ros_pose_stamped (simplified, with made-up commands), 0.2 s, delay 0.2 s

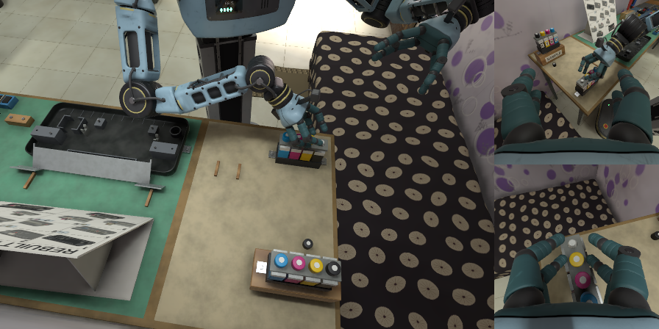R 439 106 121, 48 58 -65, 77 -64 0, 32, tips 19 -24 131, 19 24 131, -19 23 130, -19 -23 131. L 421 279 290, 32 -85 -41, -94 -35 1, 112, tips 19 66 131, 19 -66 131, -19 -66 131, -19 66 131. Base. Camera 785 -204 679, -48 17 -86, 29 96 3
right_pose: {position: {x: 0.4393, y: 0.1061, z: 0.1208}, orientation: {x: -0.824, y: -0.385, z: -0.375, w: 0.178}}
right_gripper: {position: 0.0320}
right_thumb: {thumb_x: 0.0186, thumb_y: -0.0241, thumb_z: 0.1309}
right_index: {index_x: 0.0186, index_y: 0.0242, index_z: 0.1309}
right_middle: {middle_x: -0.0186, middle_y: 0.0227, middle_z: 0.1302}
right_ring: {ring_x: -0.0186, ring_y: -0.0230, ring_z: 0.1308}
left_pose: {position: {x: 0.4207, y: 0.2795, z: 0.2905}, orientation: {x: 0.693, y: -0.476, z: 0.443, w: 0.312}}
left_gripper: {position: 0.1117}
left_thumb: {thumb_x: 0.0186, thumb_y: 0.0661, thumb_z: 0.1310}
left_index: {index_x: 0.0186, index_y: -0.0662, index_z: 0.1310}
left_middle: {middle_x: -0.0186, middle_y: -0.0662, middle_z: 0.1310}
left_ring: {ring_x: -0.0186, ring_y: 0.0662, ring_z: 0.1310}
base: {forward: 0.0000, left: 0.0000, turn_left: 0.000}

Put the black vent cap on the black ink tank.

right_pose: {position: {x: 0.4414, y: 0.1051, z: 0.1338}, orientation: {x: -0.826, y: -0.381, z: -0.376, w: 0.176}}
right_gripper: {position: 0.0325}
right_thumb: {thumb_x: 0.0186, thumb_y: -0.0245, thumb_z: 0.1309}
right_index: {index_x: 0.0186, index_y: 0.0243, index_z: 0.1309}
right_middle: {middle_x: -0.0186, middle_y: 0.0236, middle_z: 0.1304}
right_ring: {ring_x: -0.0186, ring_y: -0.0238, ring_z: 0.1310}
left_pose: {position: {x: 0.4207, y: 0.2797, z: 0.2905}, orientation: {x: 0.693, y: -0.476, z: 0.443, w: 0.311}}
base: {forward: -0.0001, left: 0.0000, turn_left: 0.000}
